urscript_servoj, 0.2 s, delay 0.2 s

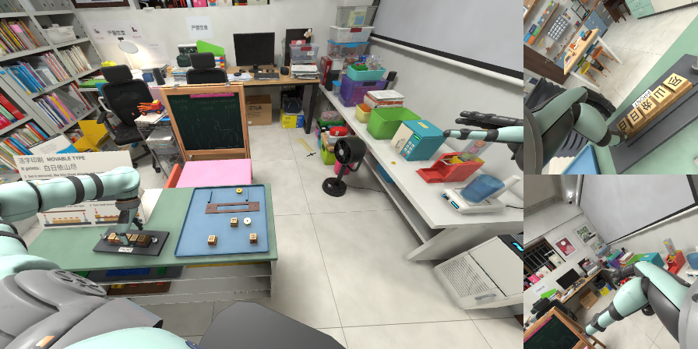R joints 34 56 0 129 63 -69 135, 510 -205 470, 51 85 -16, 86 -52 -3, 81, tips 13 -10 103, 18 89 104, 3 90 105. L joints 10 91 -40 87 138 -109 -131, 222 555 73, 3 0 -100, 95 31 3, 36, tips 12 -14 104, 18 -64 106, 4 -63 105. Torso joints 289. Base. Camera 112 30 641, 66 26 -70, 35 -94 -3
servoj([0.5999, 0.9748, -0.0036, 2.2570, 1.0951, -1.2055, 2.3549]) # right
rq_move(0) # right
set_thumb([0.013, -0.010, 0.103]) # right
set_index([0.018, 0.089, 0.104]) # right
set_middle([0.003, 0.090, 0.105]) # right
servoj([0.1710, 1.5857, -0.6911, 1.5253, 2.4121, -1.8949, -2.2923]) # left
rq_move(140) # left
set_thumb([0.012, -0.014, 0.104]) # left
set_index([0.018, -0.064, 0.106]) # left
set_middle([0.004, -0.063, 0.105]) # left
set_torso([0.289])
set_base([0.000, 0.000, 0.0000])

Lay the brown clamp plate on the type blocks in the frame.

rq_move(66) # left
set_thumb([0.013, 0.010, 0.103]) # left
set_index([0.013, -0.089, 0.104]) # left
set_middle([0.005, -0.036, 0.064]) # left
